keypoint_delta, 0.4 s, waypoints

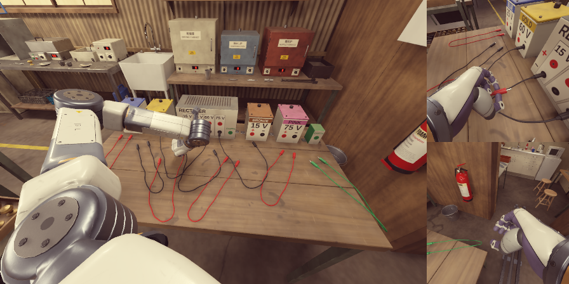R 522 247 107, 4 86 50, 100 0 -9, 22, tips 15 29 124, 21 65 126, 4 65 125, -12 66 122, -28 68 109. L -120 491 519, 14 86 49, 99 -14 -4, 1, tips 17 -34 107, 20 -56 108, 7 -44 65, -10 -40 58, -21 -40 53. Base. Head 39 41. Camera 549, 0 66 75, 100 0 0

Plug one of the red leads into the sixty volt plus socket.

R500500499504501501495501501t500500500i500500500m500500500r500500500l500500500 L561480561521493499531495500t502487493i501512493m500499498r500499499l500499498 B500500500
